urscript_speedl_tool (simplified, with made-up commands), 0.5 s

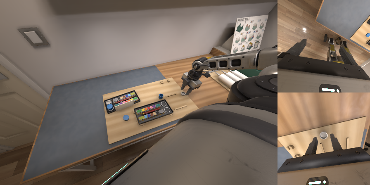R 320 483 421, 0 100 0, 33 0 -95, 43. L -394 213 -31, 0 100 0, 83 0 56, 110. Base. Head -34 50. Camera 534, 0 77 64, 100 0 0

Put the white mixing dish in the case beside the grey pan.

right: speedl(in_tool([0.002, -0.001, 0.020, 0.00, 0.00, 0.00]), a=5)
right: rq_move(156)
left: speedl(in_tool([0.000, 0.000, 0.000, 0.00, 0.00, 0.00]), a=5)
left: rq_move(0)
set_base([0.000, 0.000, 0.000])
set_head([0.00, 0.00])
